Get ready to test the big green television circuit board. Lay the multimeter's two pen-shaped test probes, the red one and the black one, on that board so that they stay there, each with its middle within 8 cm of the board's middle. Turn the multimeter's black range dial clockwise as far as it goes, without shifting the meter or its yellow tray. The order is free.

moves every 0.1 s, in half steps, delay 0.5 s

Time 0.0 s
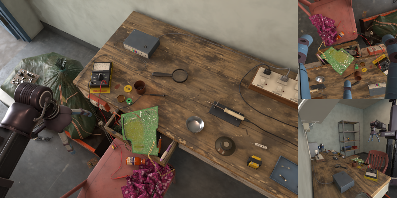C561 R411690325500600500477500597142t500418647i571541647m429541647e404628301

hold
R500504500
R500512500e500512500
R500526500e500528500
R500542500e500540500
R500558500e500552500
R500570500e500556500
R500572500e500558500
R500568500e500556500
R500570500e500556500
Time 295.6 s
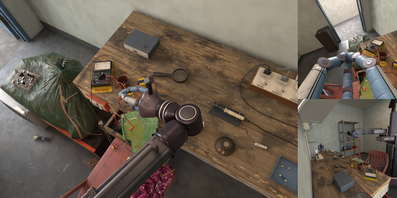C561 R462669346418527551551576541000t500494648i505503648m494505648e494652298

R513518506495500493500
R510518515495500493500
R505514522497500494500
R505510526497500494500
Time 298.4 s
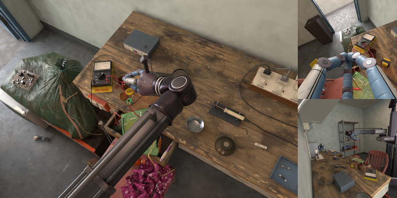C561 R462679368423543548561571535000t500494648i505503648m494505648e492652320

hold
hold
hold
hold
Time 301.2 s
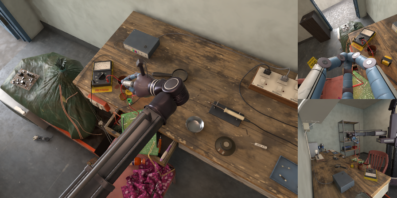C561 R458690372425547547564569532000t500494648i505503648m494505648e488661324

R469512510495500495500
R467512508495500495500
R467512506495500495500
R468512504497500492500
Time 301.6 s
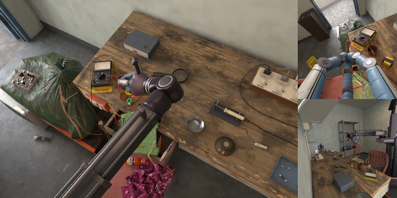C561 R454692374426550546566568531000t500494648i505503648m494505648e484662326

R468514502497500492500
R468514502495500493500
R468514502495500493500
R468516502495500493500
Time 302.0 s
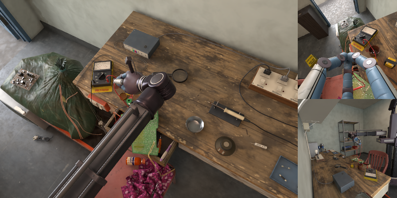C561 R449694376428553545568567530000t500494648i505503648m494505648e478661328

R468516500495500491500
R468516500495500491500
R469516498495500491500
R474516499495500491500
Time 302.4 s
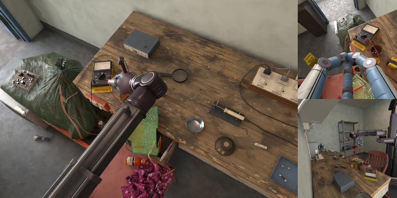C561 R443697376431557543571564528000t500494648i505503648m494505648e472661329

R478514499495500493500
R480510499495500495500
R486508498
R492506499497500496500
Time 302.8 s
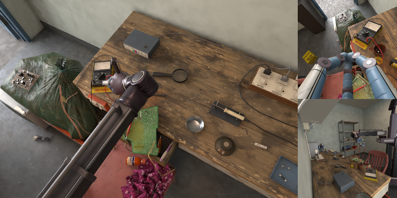C561 R438700377433562542574562526000t500494648i505503648m494505648e465661330

R496504499
hold
hold
hold
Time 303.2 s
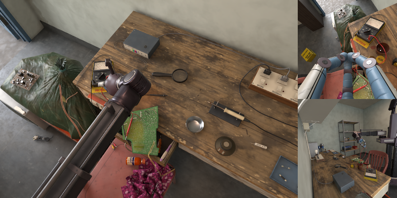C561 R434702376436566540577559525000t500494648i505503648m494505648e460661331

hold
hold
hold
hold
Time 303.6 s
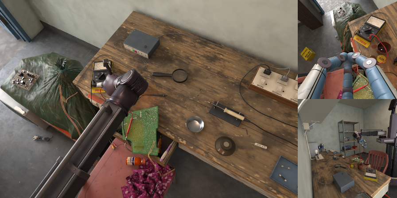C561 R433703376437568539578558524000t500494648i505503648m494505648e458661331

hold
R506498501
R512496502500500502500
R525494505503500504500
R533492506503500504500
R541490505505500505500
R543488504505500505500
R545486504505500507500
R545488504503500508500
